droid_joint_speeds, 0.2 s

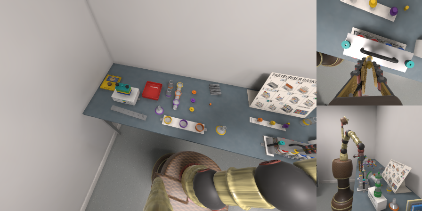R joints 59 32 21 69 0 58 -82, 393 -599 176, 0 1 -100, 40 -92 -1, 14. Torso joints 280. Base. Camera 38 203 893, 45 15 -88, 30 -95 0

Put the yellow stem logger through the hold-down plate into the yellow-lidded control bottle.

[0.00, 0.02, 0.03, 0.02, 0.00, -0.08, 0.00, 0.93, 0.000, 0.000, 0.000, 0.00]
